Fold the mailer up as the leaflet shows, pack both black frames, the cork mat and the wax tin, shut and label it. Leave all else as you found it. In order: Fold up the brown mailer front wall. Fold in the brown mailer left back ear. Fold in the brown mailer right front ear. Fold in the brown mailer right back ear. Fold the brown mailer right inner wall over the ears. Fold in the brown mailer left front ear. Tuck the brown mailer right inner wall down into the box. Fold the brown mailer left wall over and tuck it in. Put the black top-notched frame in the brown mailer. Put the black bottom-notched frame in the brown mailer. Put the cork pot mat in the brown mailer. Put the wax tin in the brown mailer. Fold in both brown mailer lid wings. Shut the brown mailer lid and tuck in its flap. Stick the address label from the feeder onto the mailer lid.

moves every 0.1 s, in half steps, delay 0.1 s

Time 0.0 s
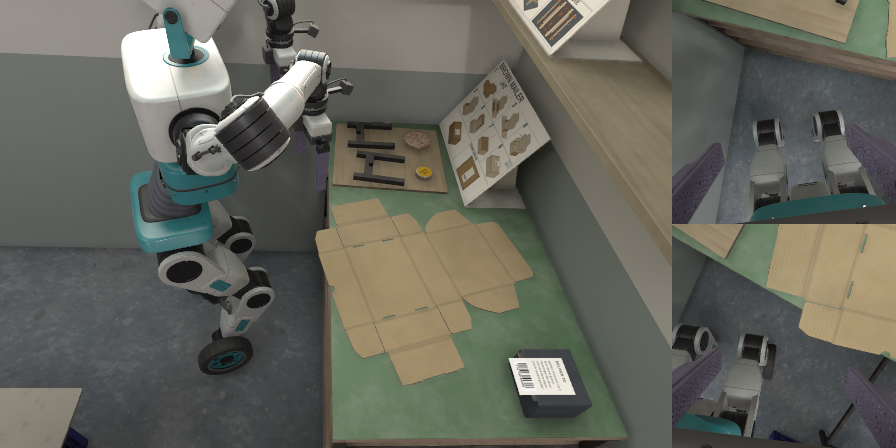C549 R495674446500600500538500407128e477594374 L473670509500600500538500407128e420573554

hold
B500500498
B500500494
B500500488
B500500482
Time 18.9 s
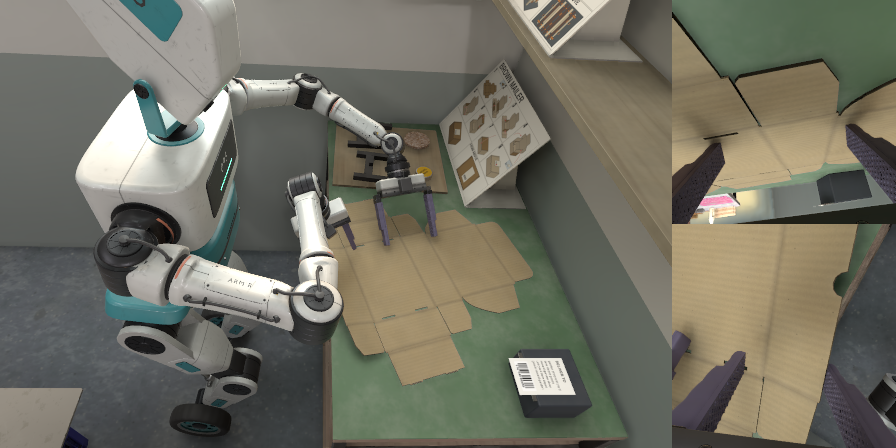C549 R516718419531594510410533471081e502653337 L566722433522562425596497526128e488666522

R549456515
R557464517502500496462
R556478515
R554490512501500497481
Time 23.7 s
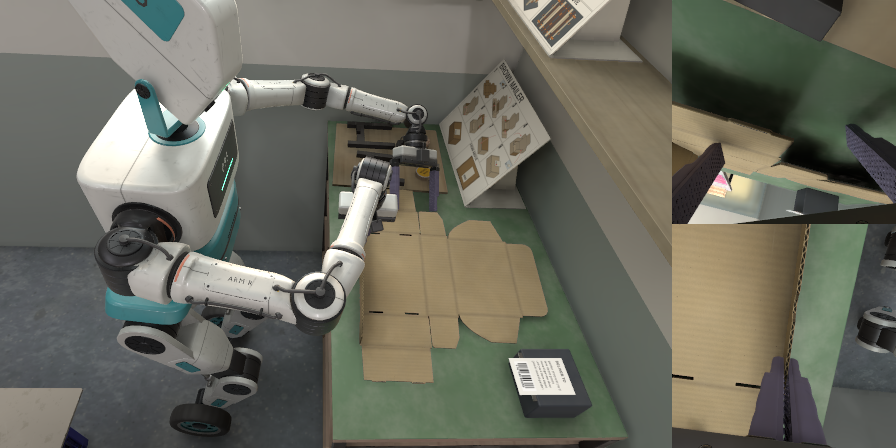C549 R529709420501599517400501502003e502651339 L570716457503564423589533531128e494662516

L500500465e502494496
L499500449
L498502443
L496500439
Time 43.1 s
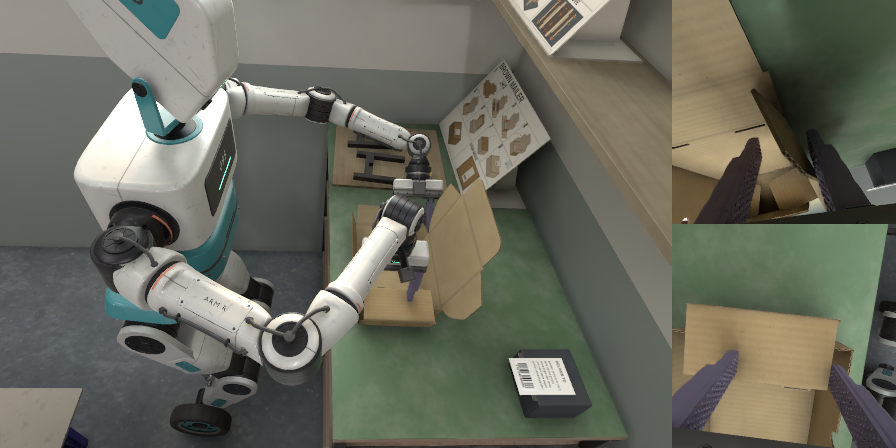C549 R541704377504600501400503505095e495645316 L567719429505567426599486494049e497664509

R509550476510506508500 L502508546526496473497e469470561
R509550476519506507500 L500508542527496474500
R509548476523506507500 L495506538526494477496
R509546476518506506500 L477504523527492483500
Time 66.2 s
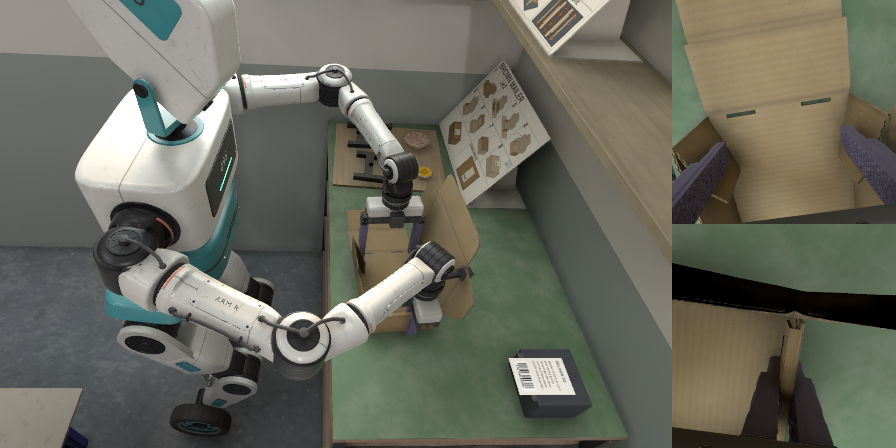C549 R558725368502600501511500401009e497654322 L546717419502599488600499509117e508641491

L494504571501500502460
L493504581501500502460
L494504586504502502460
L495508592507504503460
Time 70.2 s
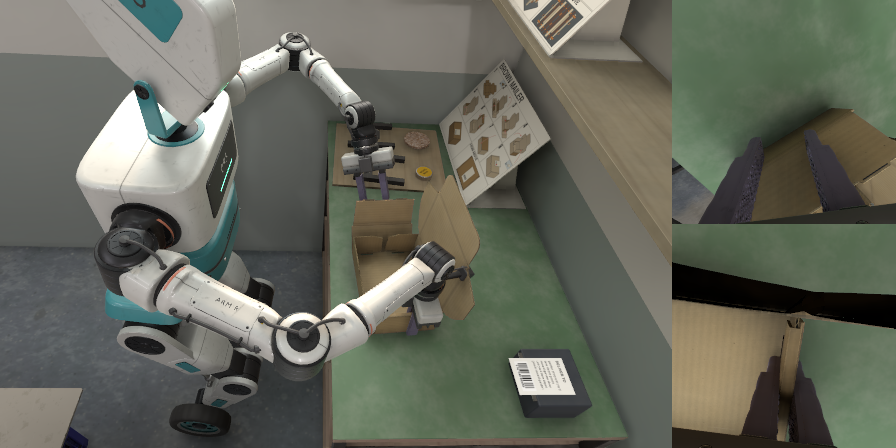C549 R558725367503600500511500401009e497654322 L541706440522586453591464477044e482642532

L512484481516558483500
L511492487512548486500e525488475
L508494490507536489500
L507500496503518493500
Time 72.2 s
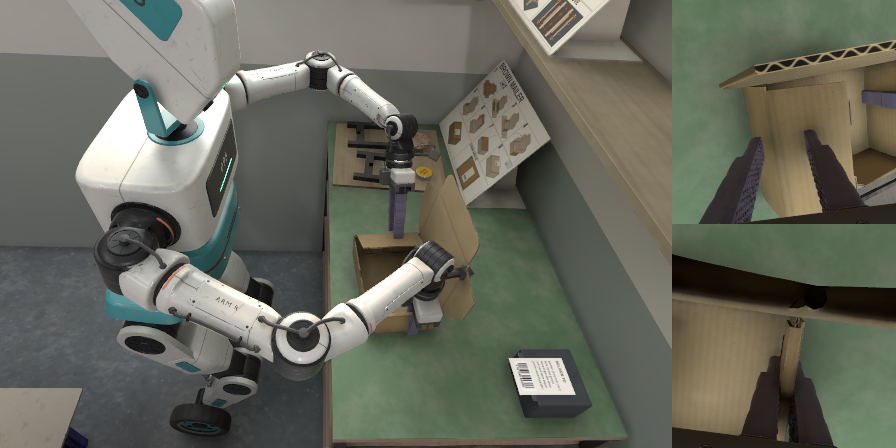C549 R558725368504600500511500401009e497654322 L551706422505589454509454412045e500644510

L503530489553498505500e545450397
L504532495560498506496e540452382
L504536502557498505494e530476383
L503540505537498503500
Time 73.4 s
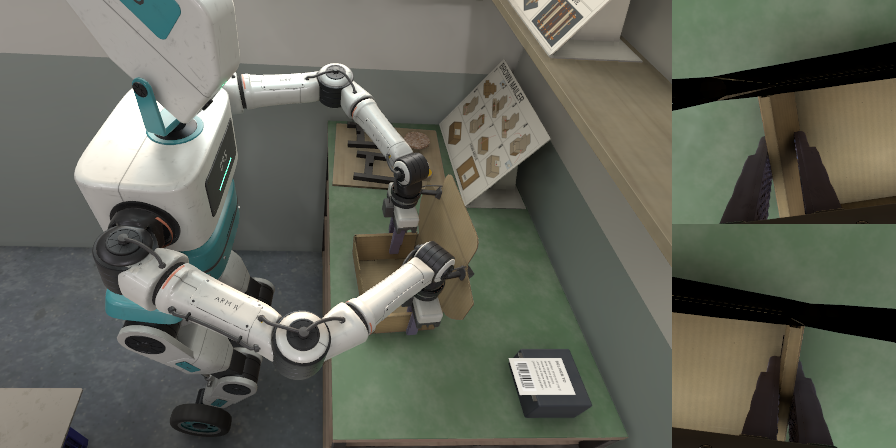C549 R558725368503600500511500401009e497654322 L551718423501600497510497401022e509639486

L501522513505500501490
hold
hold
hold
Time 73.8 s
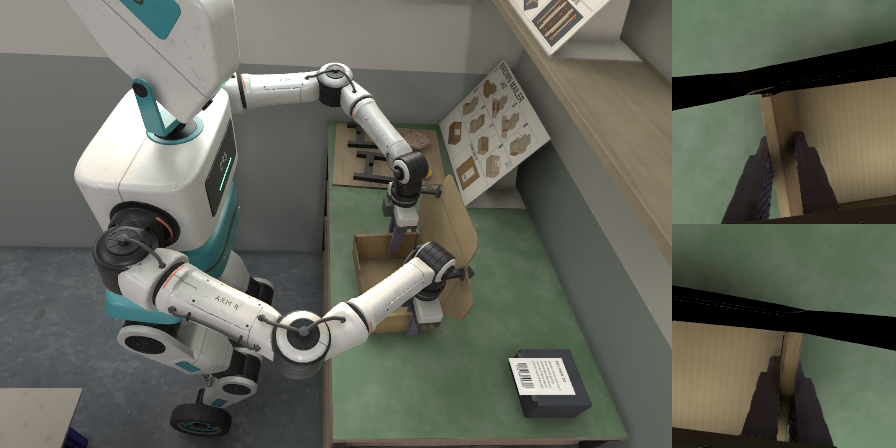C549 R558725368502600501511500401009e497654322 L551718423501600497510497401021e509639486

hold
hold
L501514506507498500517
L502510499507498500518
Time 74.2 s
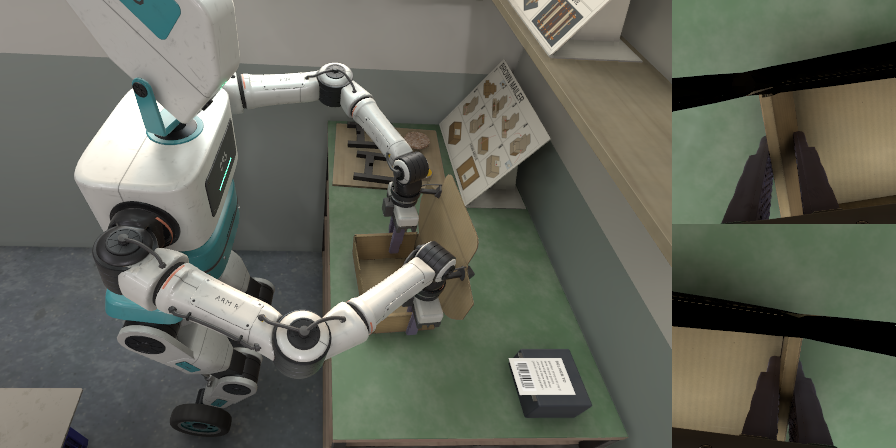C549 R558725368502600500511500401009e497654322 L551718423501600497511497401021e509639486

L503520498505500501500
L502530499505500501515
L501526513
L501510525502498499490
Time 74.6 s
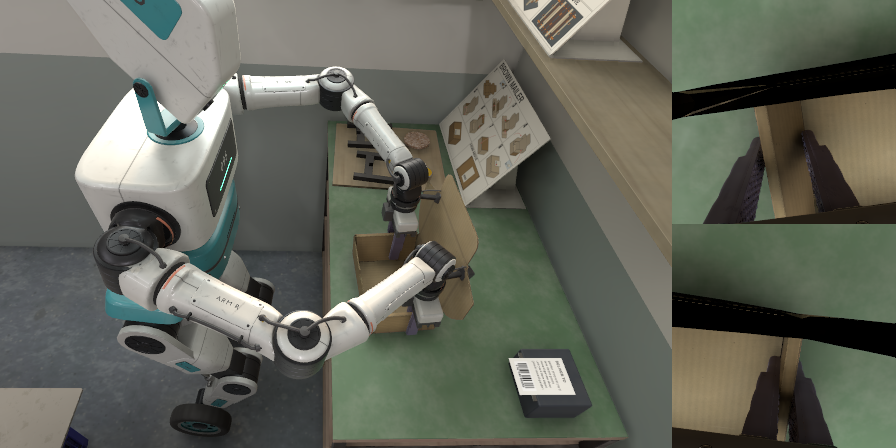C549 R558725368502600500511500401009e497654322 L551722424500600500510500401037e509641484

L501502532
L500500542504498502493
L498498543505500501500
L500500538505500501490
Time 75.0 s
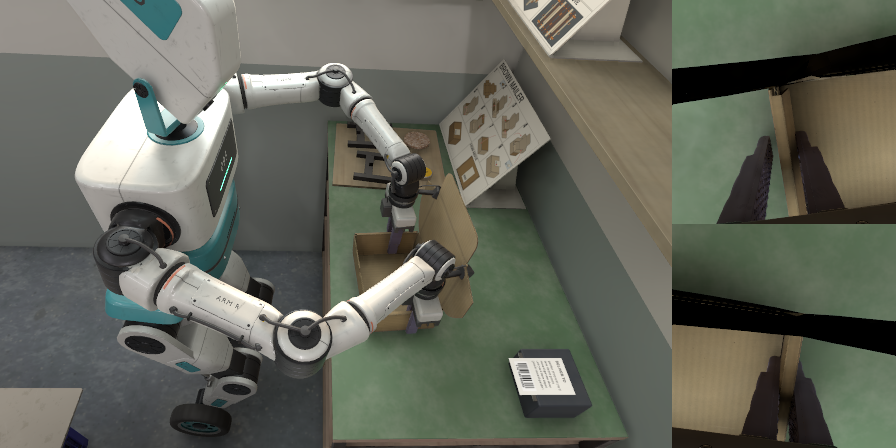C549 R558725369502600501511501401009e497654323 L550721428501600498510497401026e508640490

L503500524505498501500
L503500517505498501490
L505502504
L507502496
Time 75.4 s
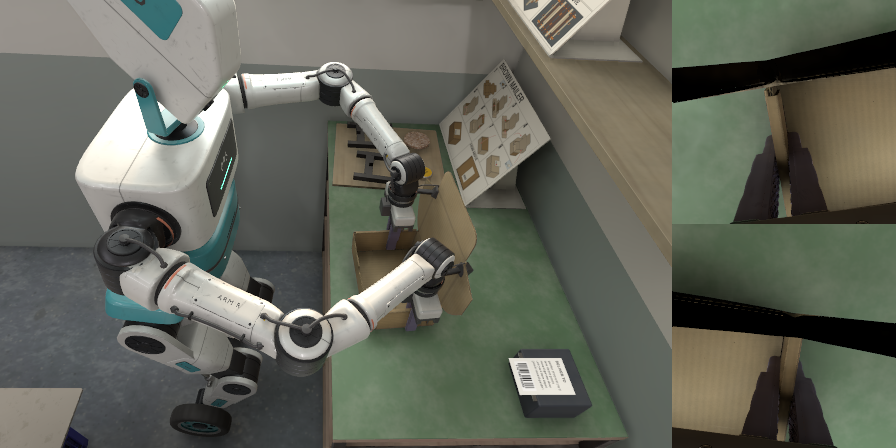C549 R558725370502600501511501401009e498654323 L550721428500600500510500401009e508640488

L507502489
L507502484500500500497
R497528480 L506502482497500499506
hold
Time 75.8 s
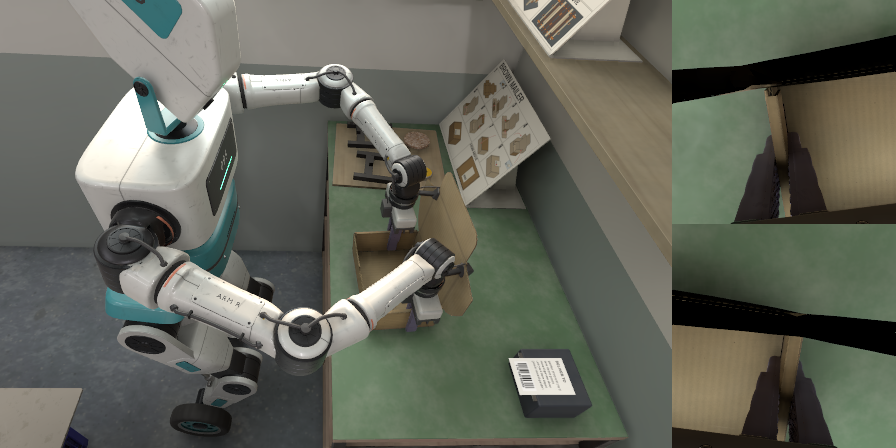C549 R558725369502600501511501401009e498654323 L551721427501600501511501401009e509640486

hold
hold
R495528489 L504502491498500501500
hold
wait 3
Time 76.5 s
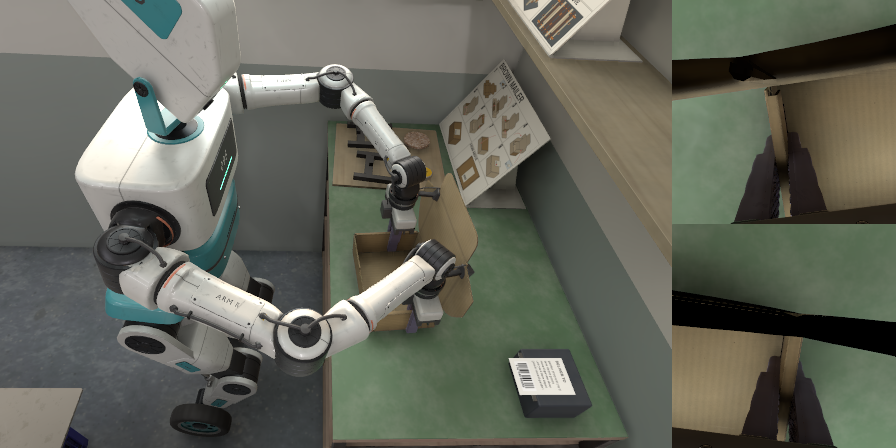C549 R558725369502600501511501401009e497654323 L551721426501600501511501401009e509640486

R503504498500500500500
hold
hold
hold
hold
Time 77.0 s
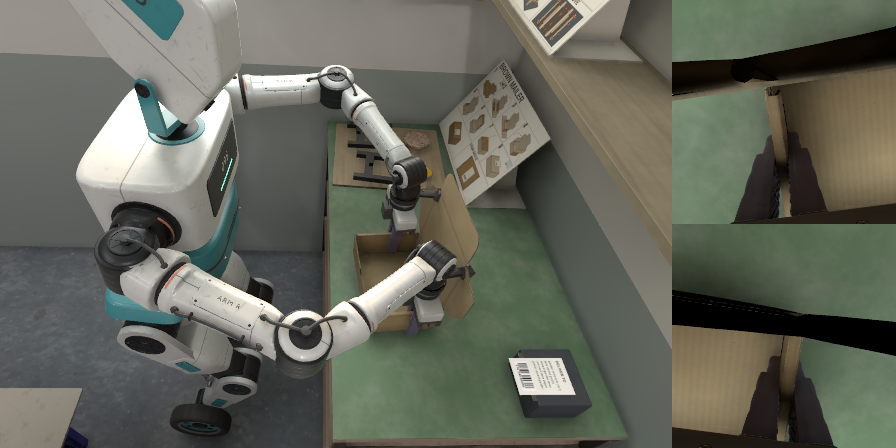C549 R559725368502600501511500401009e497654323 L551721426501600501511501401009e509640486

R500500500
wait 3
R501502502500500500517 L501504497
R501500502 L500508500
R499494503498500504500 L500512500
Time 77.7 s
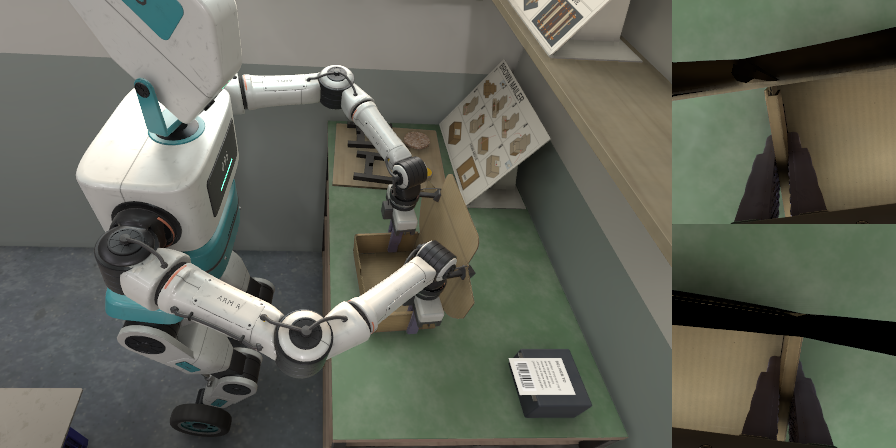C549 R559725368502600501511501401023e497654323 L551721426501600500511500401009e509640486

R497484502 L499516503
R501450502499500503500 L498522504
R503418501501500502497 L499526505
R501408502 L499528505
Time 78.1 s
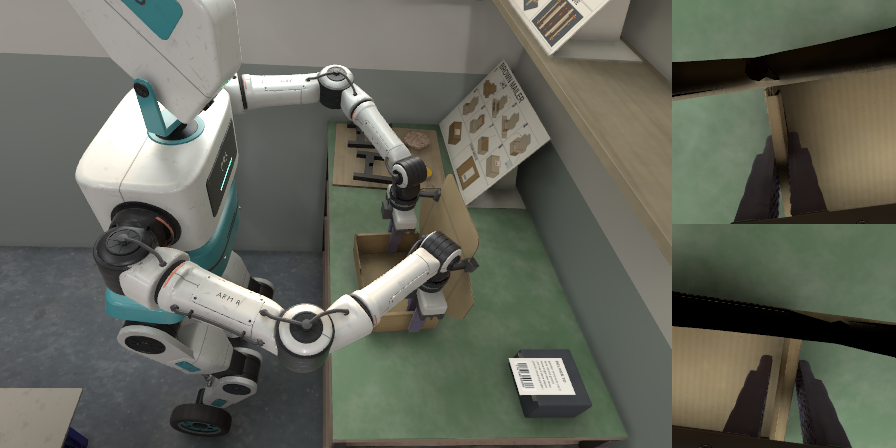C549 R558714369500600500511500401026e498648324 L551722426501600500511500401009e509641486

R499416503501502502500 L497528507
R493438511508506502491
R483464527517510501486 L497528507
R470484544531518500500
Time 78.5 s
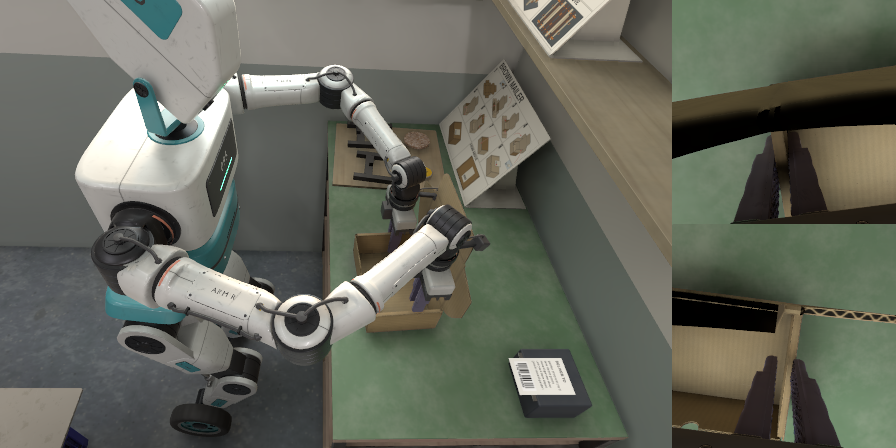C549 R556699372500600507507507400008e498643321 L551722426501600500511499401009e509641487

R458494561542524500492
R449496573549528500500
R446496580552530501500
R446496589554532500500
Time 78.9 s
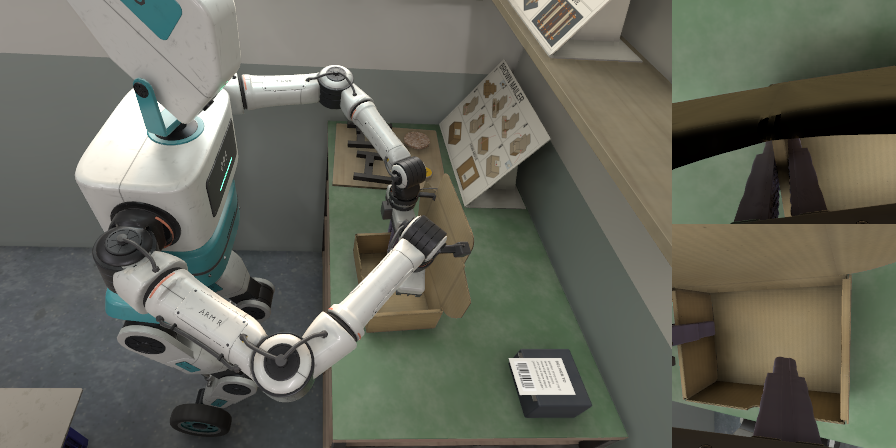C549 R545698387506592540487540409000e490652308 L551722426501600500511499401009e509641487

R450500598554530500500
R459506609548526501500
R470510617540522501500
R479512607533518501500
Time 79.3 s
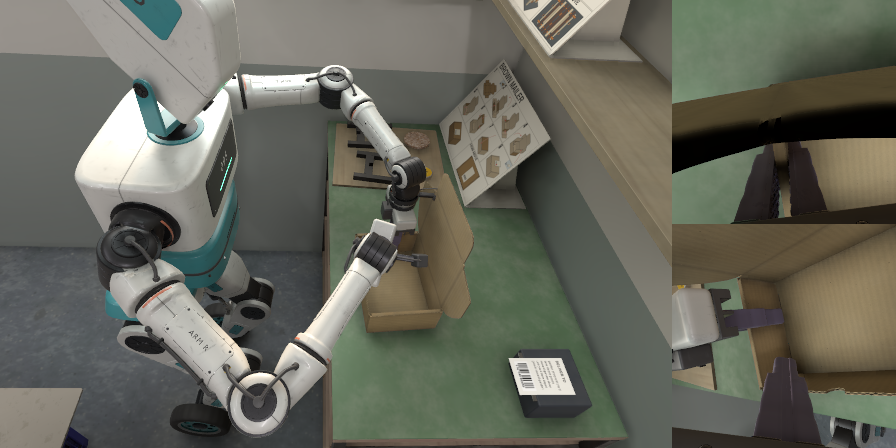C549 R535698410517573567471568433000e484663303 L551722426501600500511499401009e509641487

R483514588526514500500
R490518557516508500500
R496526533509504499500
R501530513
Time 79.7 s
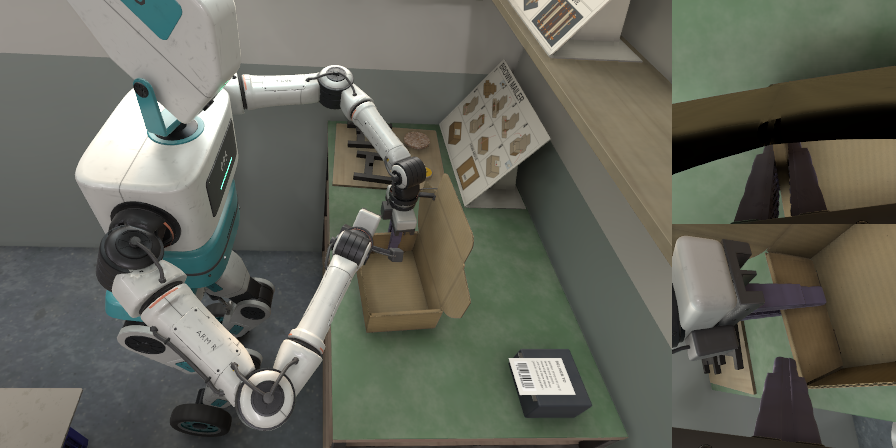C549 R532702424523563574466577445000e484671307 L551722426501600500511499401009e509641487

R502532503
R502532499
R502536499
R502546499
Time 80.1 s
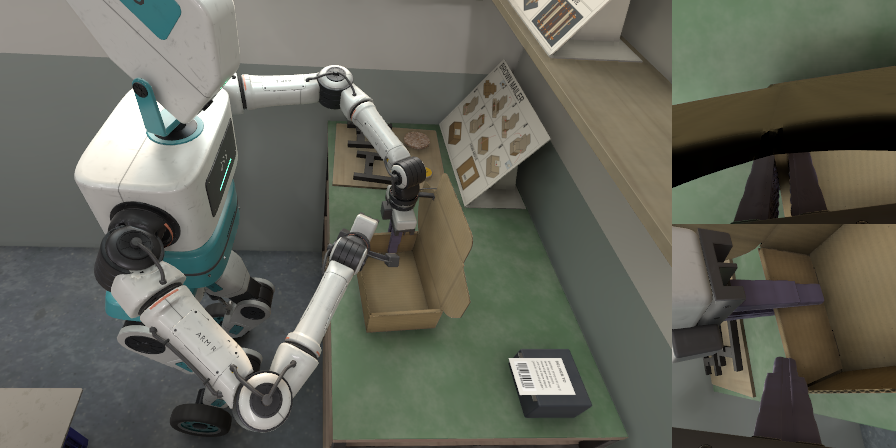C549 R532705424524561576468579447000e482673307 L551722426501600499511499401010e509641487

R502552499
R501554497
hold
hold
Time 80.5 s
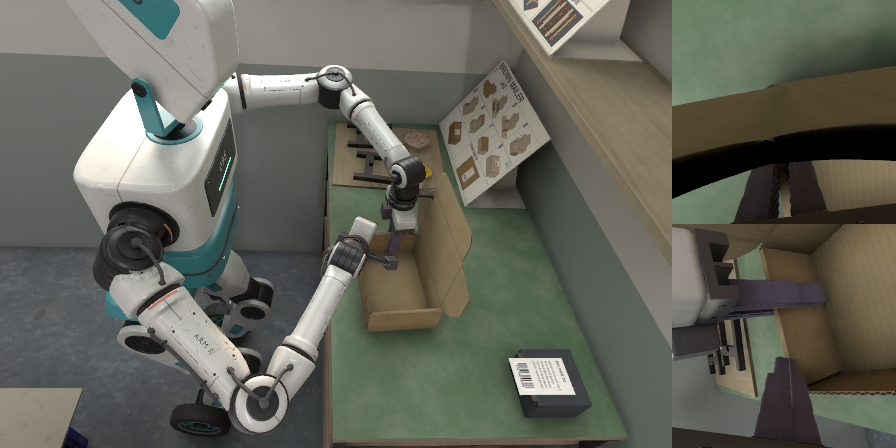C549 R532705424524558577468580449000e481674307 L551722426501600499511499401009e509641487

L505504501500500500500
hold
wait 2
L504504502501500502519
hold
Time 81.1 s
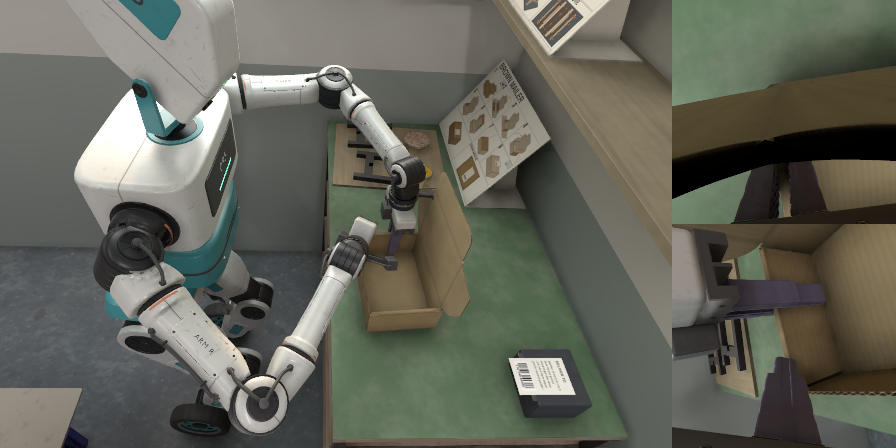C549 R532705424524558578468580450000e481674307 L551722426501600499511498401009e509641487

hold
hold
hold
L503504498
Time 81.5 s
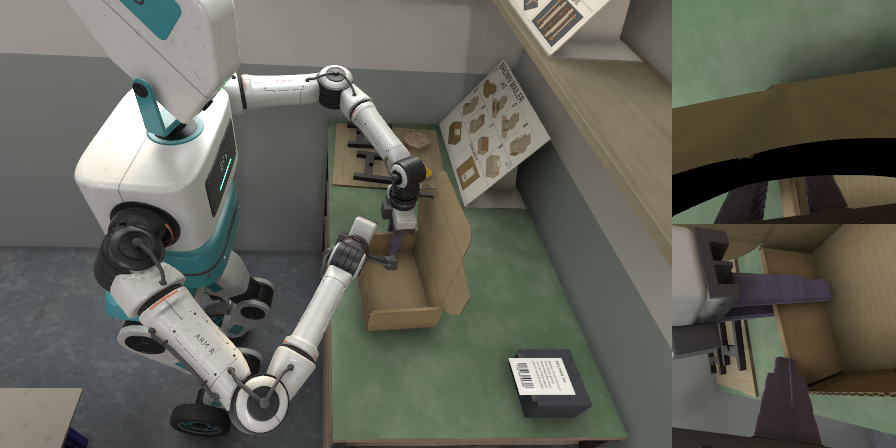C549 R532705425524558578468580450000e481674307 L552723426501600499511499401028e509641487

R501546495 L503500501
R503528493 L499488503501500502500
R503508493 L498466504
R501484495491502505500 L499434503
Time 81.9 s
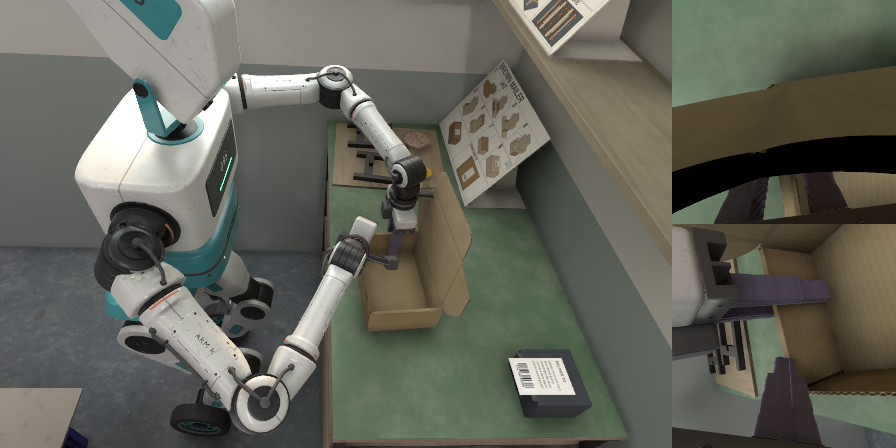C549 R533705424523560576467579448000e482673307 L551721426500600499511499401028e509639487

R503468486493504504510 L499414503
R504464472495506503508 L497412502501498502500
R506476449493508507510 L492430510503494501500
R512480424491512512500 L486458523502488499500
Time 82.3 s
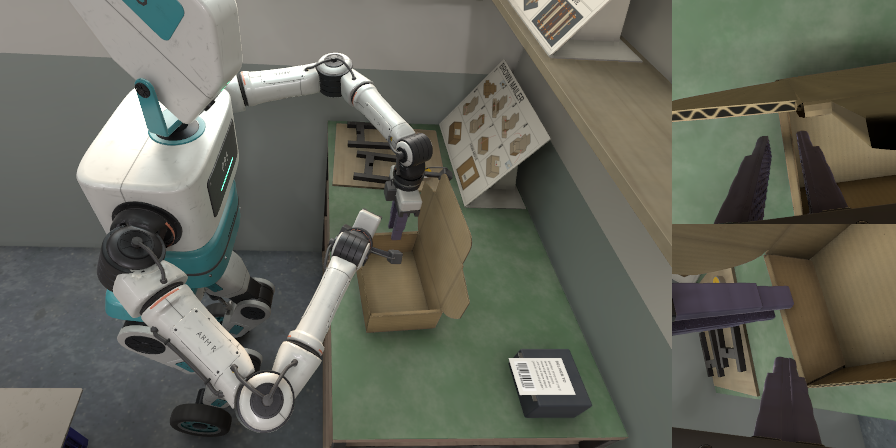C549 R533699420524564573463575446006e482668304 L551703427500600500512500401028e507631489

R515476406489518516512 L474480542503480498503
R518470395486524520500 L461496563503472498500
R521460393482528525508 L458506584504462495508
R525454396477534531500 L466512605506452494500e461492585
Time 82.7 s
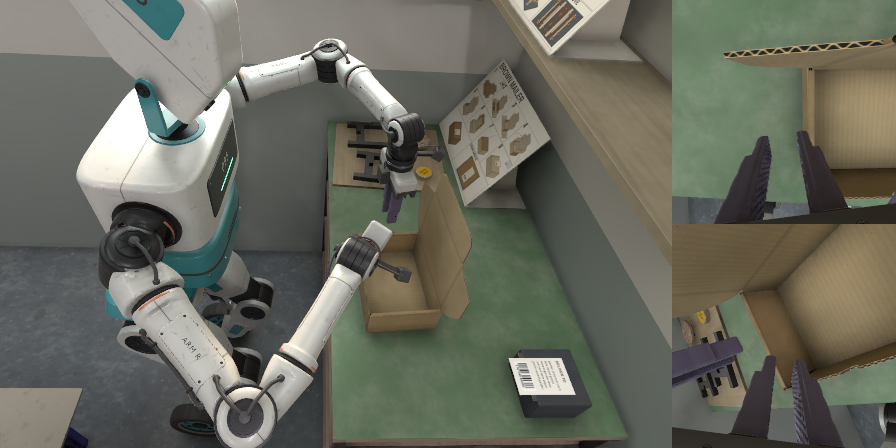C549 R537693398525574563445564447026e478659296 L544699438503600502529501404028e502628503

R528448403474538534507 L478512617507446496513e454492582
R527446413474542534500 L489512624507444496500e453500576
R527446418472542536507 L497512626507444496518e451506570
R528444420472542536500 L499512625509444495500e451510562
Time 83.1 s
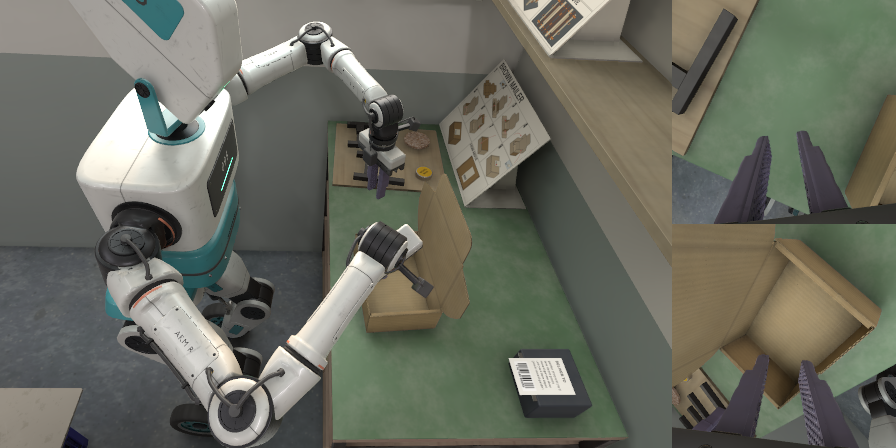C549 R543681378520589541418538458040e483645299 L540701464505600508565503424044e491628521

R532446422476540533500 L501512624507444493504e452510555
R540454424479538531500 L503512624507446493500
R551466434487532524500 L504510622507448493500
R564484447498522513500 L502510611507450496500
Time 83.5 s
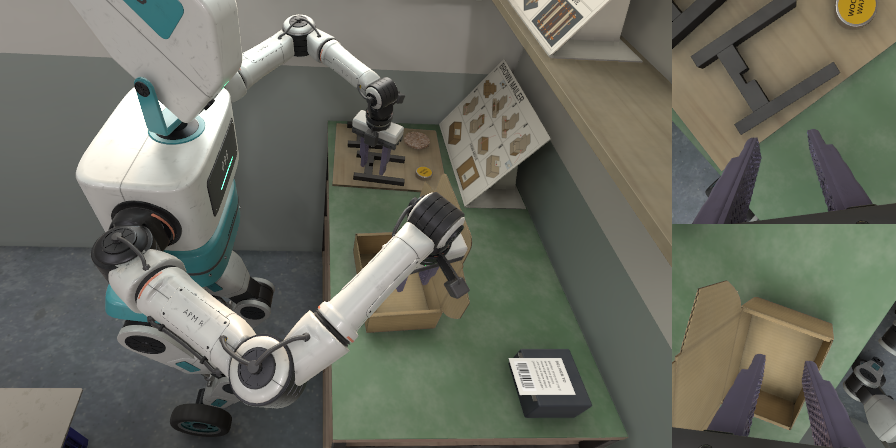C549 R550670361505597523402510481040e490633309 L540703491505599515591502458050e480630532

R573502462507514500500 L502508595507458496500
R582518473515506493500 L502506572505468497500
R580524482519502489500 L501504544503480498500
R564522489514500489500 L501502521503492498500
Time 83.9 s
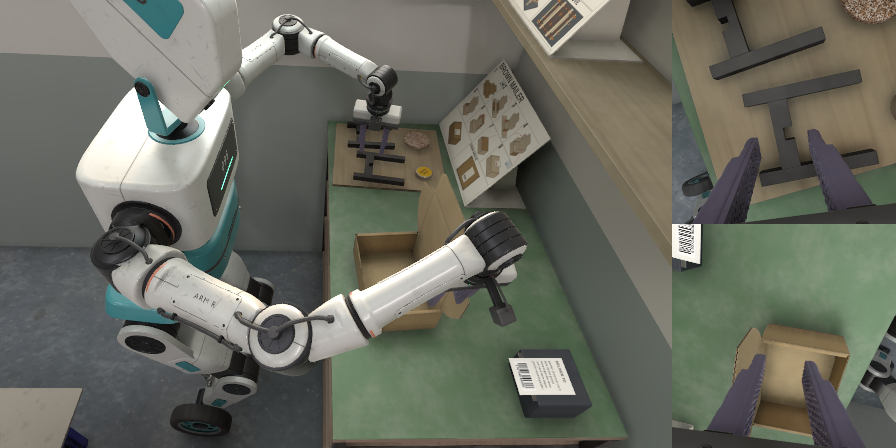C549 R566670353506595530401509490040e495633316 L540705510503598520599500486050e475633536

R542516493508500490500 L500500504502498499500
R521508499
R507504500501500497500
hold
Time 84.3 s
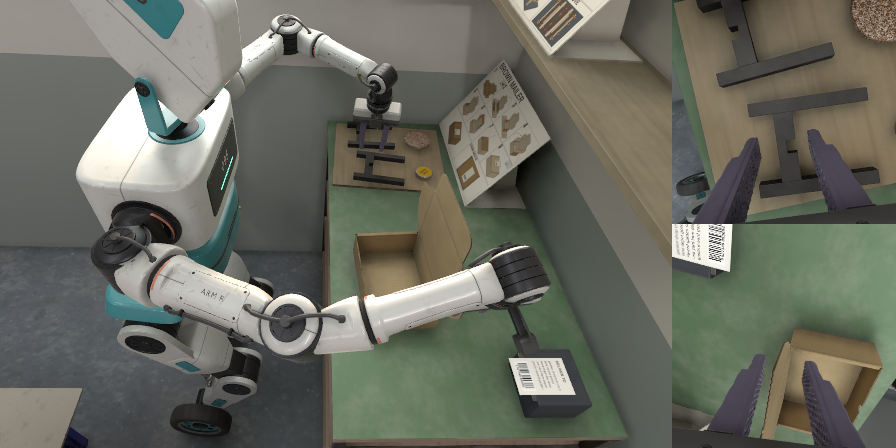C549 R573672352510593536401514491040e496633319 L540705511503598521599500488050e475633537

hold
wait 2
R499498498
hold
hold
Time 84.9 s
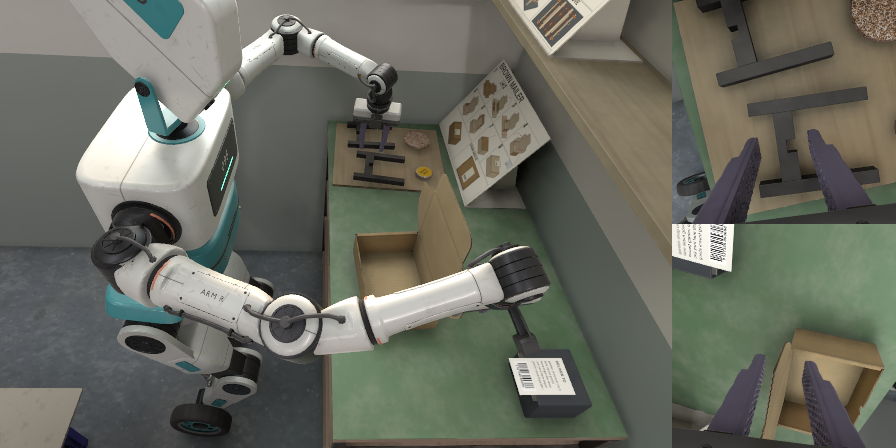C549 R573672352510593536402515491040e496633319 L540705511503598521599500488050e475633537

hold
L501520506
L502542511
L502558515e501514502
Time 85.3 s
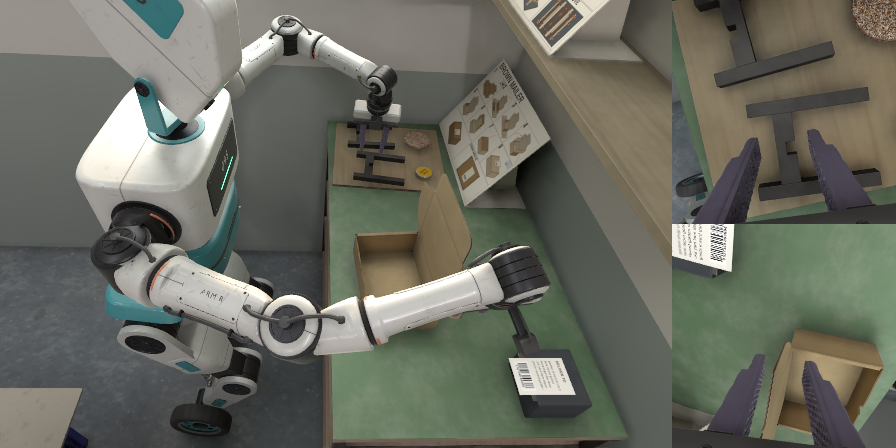C549 R573672352510593536402515491040e496633319 L540710512503598521599500488050e475634537

L502560515e502510499
L501554513
L502542511
L500524504
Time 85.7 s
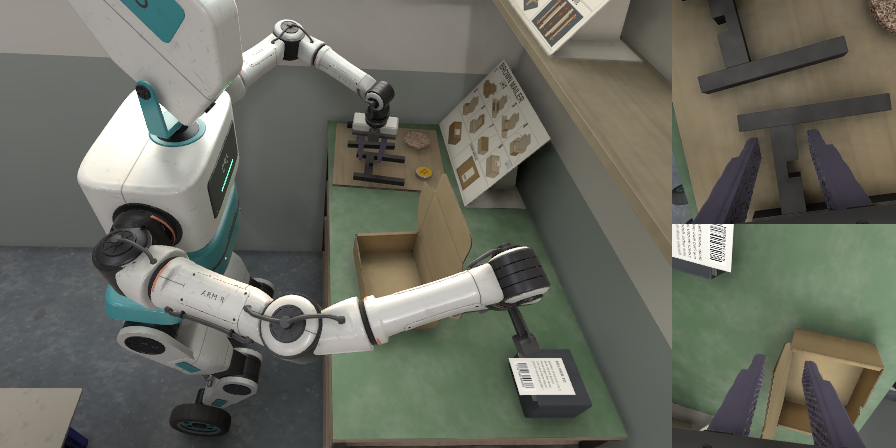C549 R573672352510593536402515491040e496634319 L541721515503598521599500488050e475637537

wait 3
L500500500500500500460
L500500500500500500460
L500500500500500500460
hold
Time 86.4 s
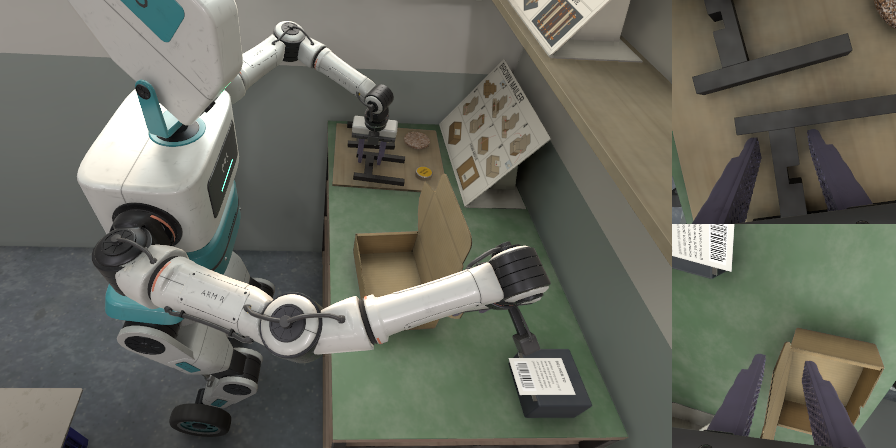C549 R573672352510593536402515491040e496634319 L541722515503598521599500488050e476637537

hold
L500500500500500500465
hold
hold
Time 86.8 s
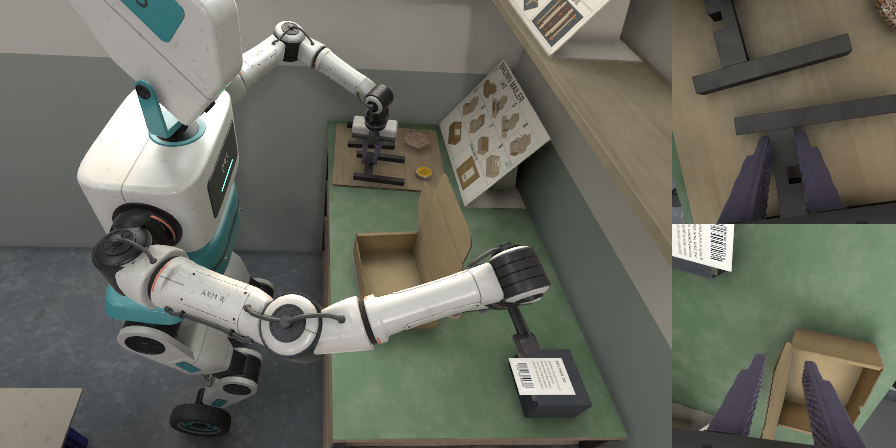C549 R573672352510593536402515491040e496634319 L541722515503598521599500488025e476637537

L500496500
L500480500
L500458500
L499432498
L499418494500502500500
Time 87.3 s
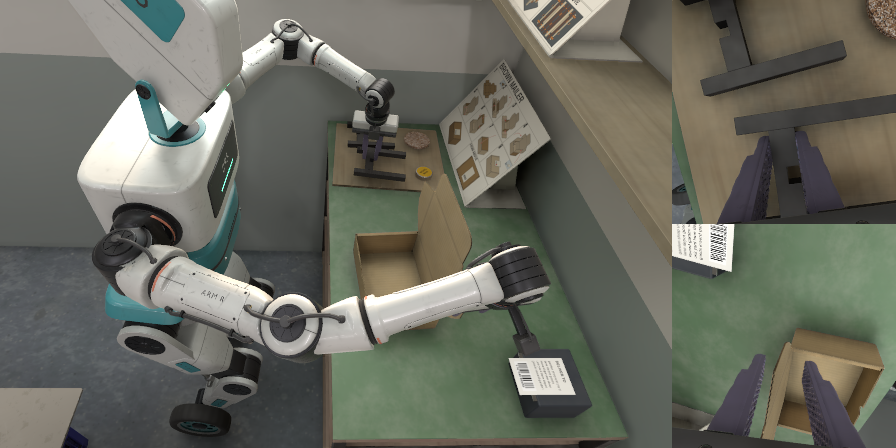C549 R573672352510593536402515491040e496634319 L541714515503598521599500488025e474635537

L499422479500508500500
L495440461501516502500
L493460434501526502500
L490476410500534500500
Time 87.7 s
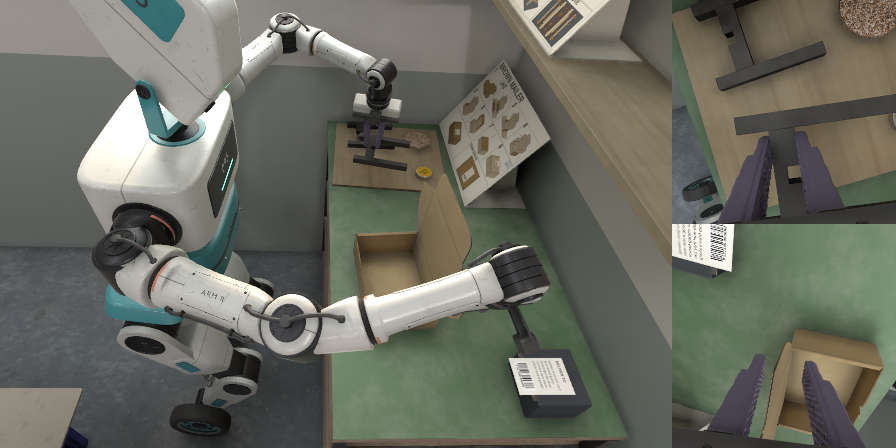C549 R573672352510593536402515491040e496634319 L540700507505598521597500476025e475631536

L487488391500542500500e531478474
L485498380498548501500
R500500500 L483502377498550501500
L484504374498550501500
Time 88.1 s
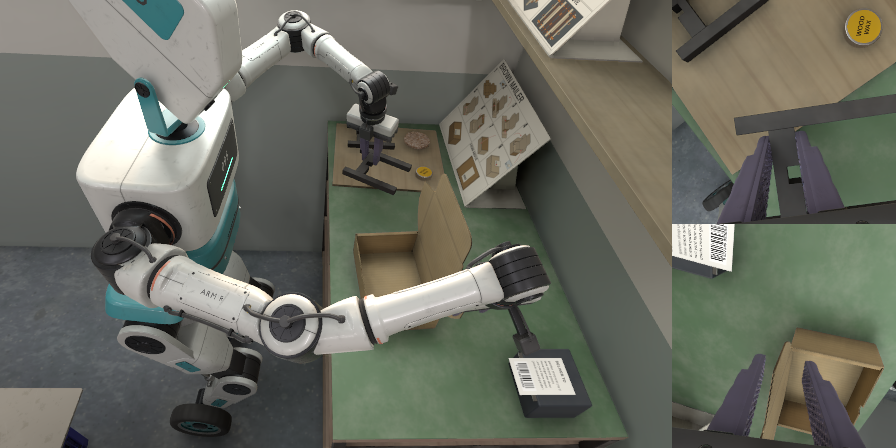C549 R573672352510593536402515491040e496634319 L537699481512598518583500444025e483627529

L485502376498550501500
L487500375497550499500e549484438
L496500374497548499500e550484428
L508500375498544501500e552492417
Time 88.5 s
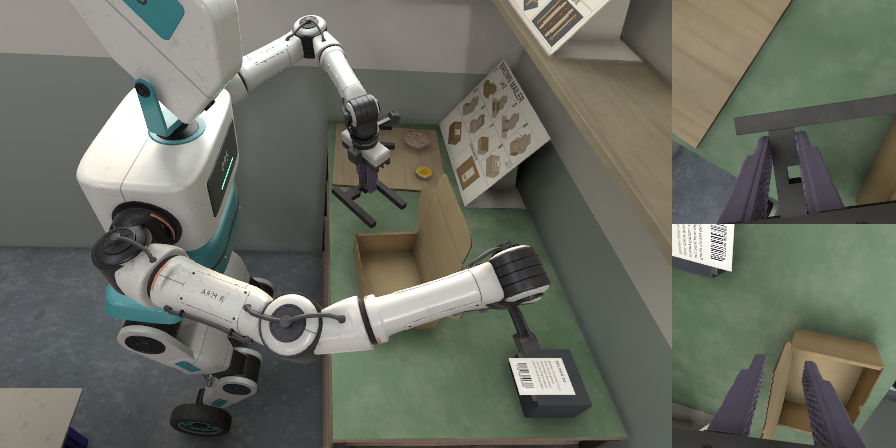C549 R573672352510593536402515491040e496634319 L534699453517598512556500417025e495624514

L528500380498540501500e549498411
L543500382499538498500
L556500388499534498500
L566502397499530498500
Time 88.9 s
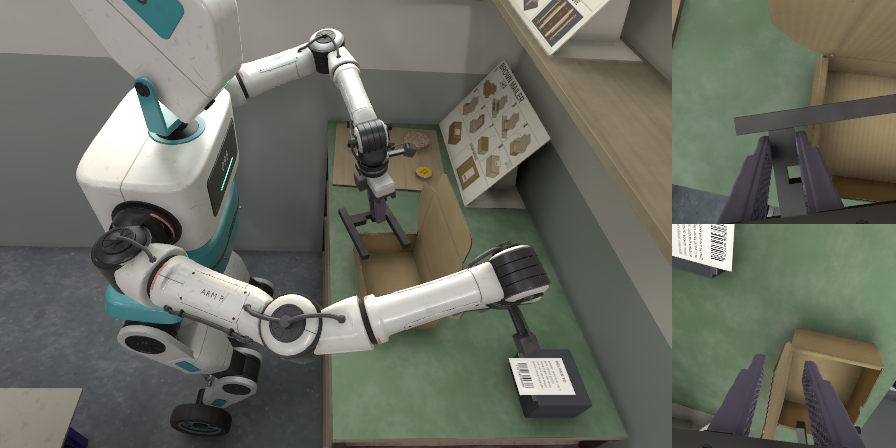C549 R573672352510593536402515491040e496633319 L543699428519598507530501405025e505625493

L568500404497526499500
L562500418496522498500
L549500438498516497500
L534498460499512498500
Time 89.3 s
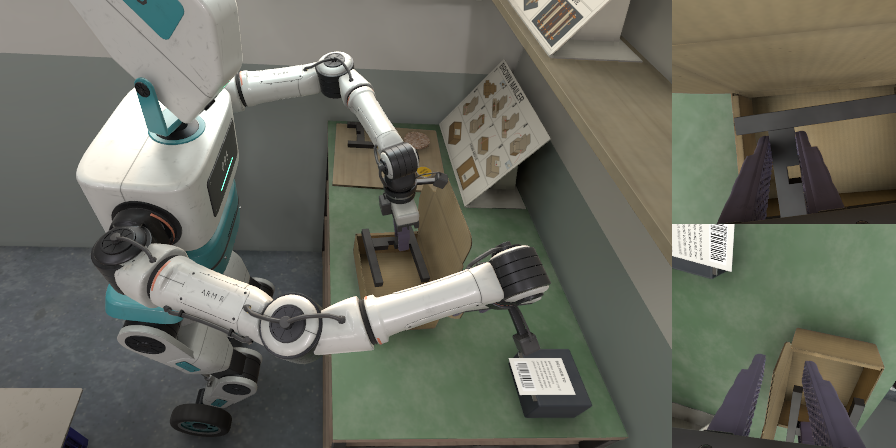C549 R573672352510593536402515491040e496633319 L555700409520598503513500401025e509628474

L519498481499506498500
hold
L501500502
hold
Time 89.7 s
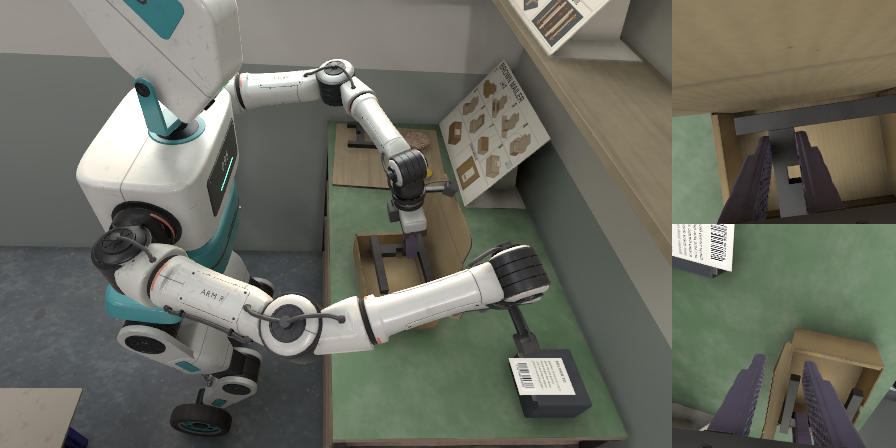C549 R573672352510593536402515491040e496633319 L558699407521598502510500401025e509629472

L500502500
L500518500
L500540500
L500564500
L501578502
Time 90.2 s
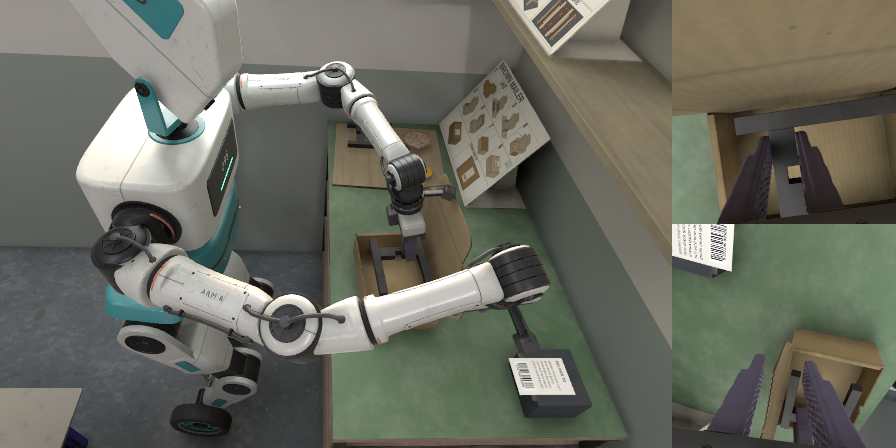C549 R573672352510593536402515491040e496633319 L558705407521598502511500401025e509633471

L500572500
L500558500
L500544500
L500534500498500501515
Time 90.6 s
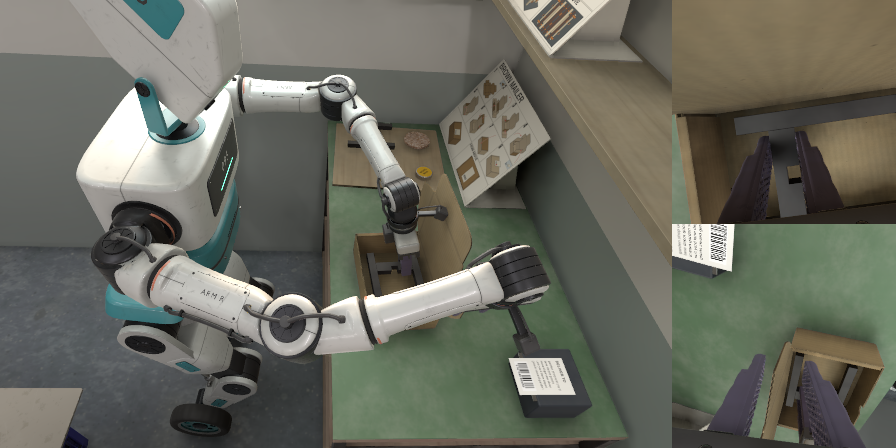C549 R573672352510593536402515491040e496633319 L558720407521598502511500401025e510640471

L500520500
hold
L500502500
hold
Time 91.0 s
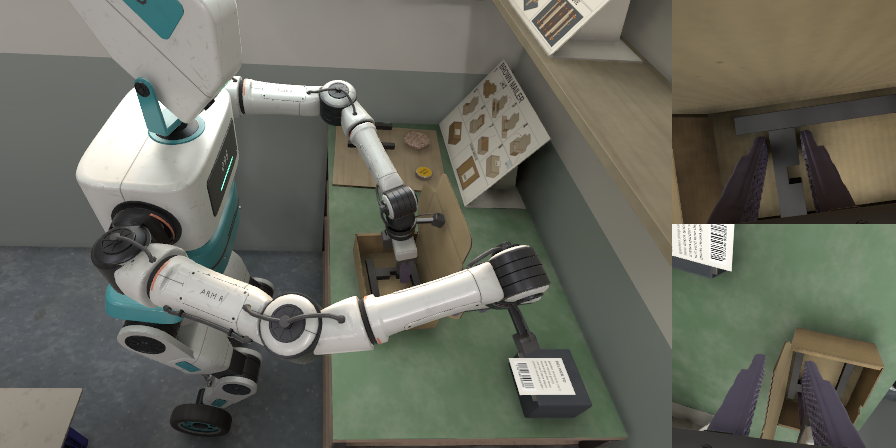C549 R573672352510593536402515491040e496633319 L558724407521598502511499401040e510642471

hold
L500478500
L500454500
L500428500
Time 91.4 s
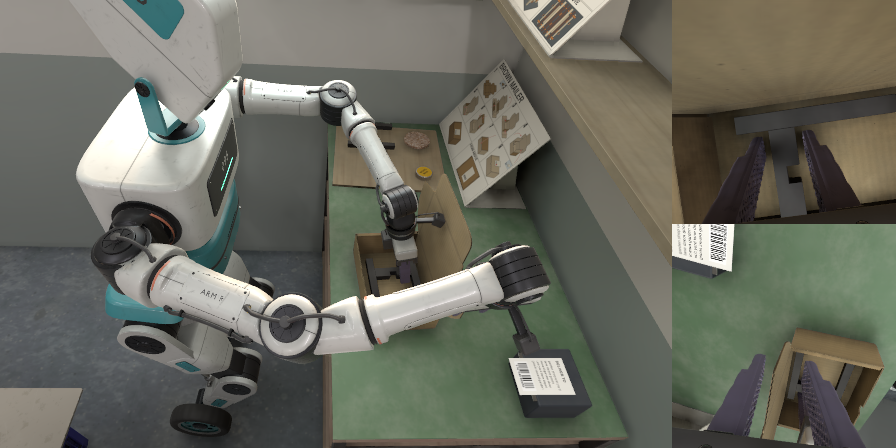C549 R573672352510593536402515491040e496633319 L558721407521598501511499401040e510639471

L500410500
L499414505
L494430513500498500500
L486456527500492500500
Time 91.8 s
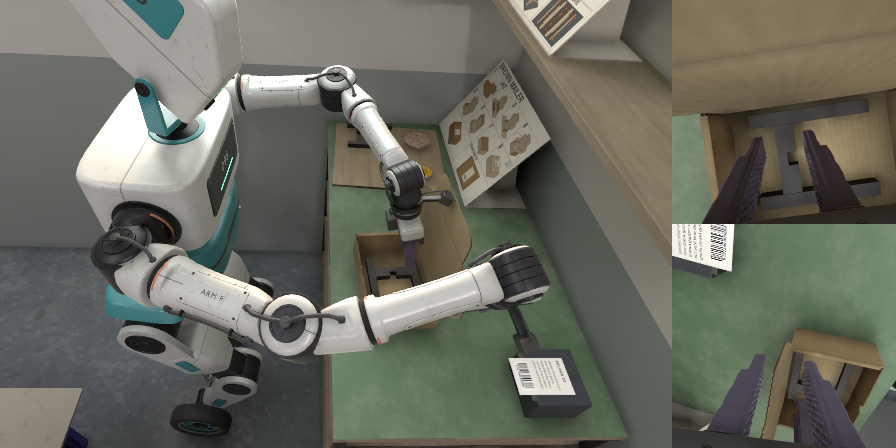C549 R573672352510593536402515491040e496634319 L558703407521598501511499401040e509630474

L476478545501486502500e493474542
L467494572501478502500
L456502593500472500500
L449506608500468500500
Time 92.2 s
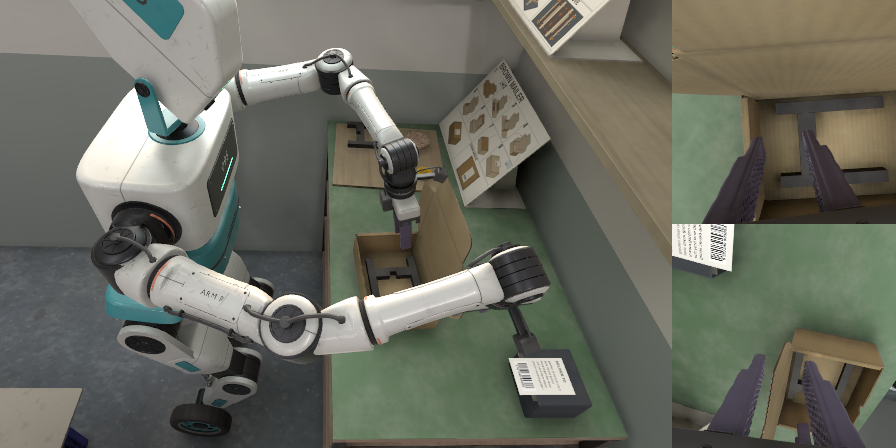C549 R573672352510593536402515491040e496634319 L551699420520598504524499403040e506626488

L451506616501466502503
L459508621501464502500
L466508624501464502504
L476506625501464502500
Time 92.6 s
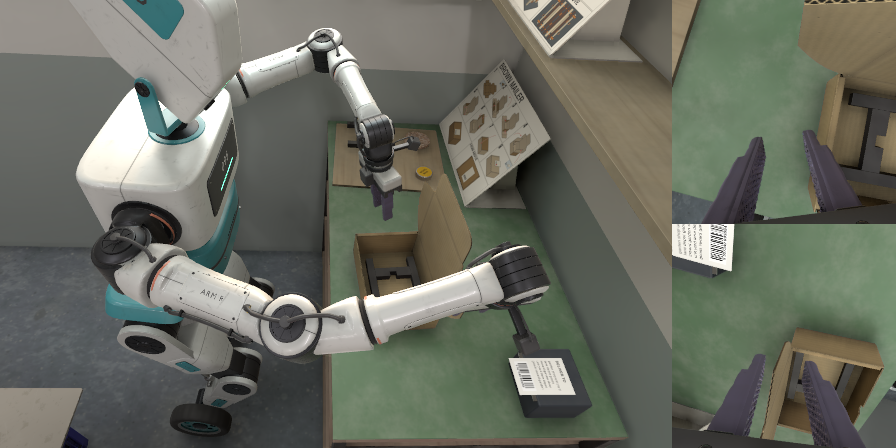C549 R573672352510593536402515491040e496634319 L541700445519598509548499412044e498626511

L484506627502464503500e446504580
L491508627502462503500e443506572
L495506627503462501503e442512566
L494506628503464501500e440514560
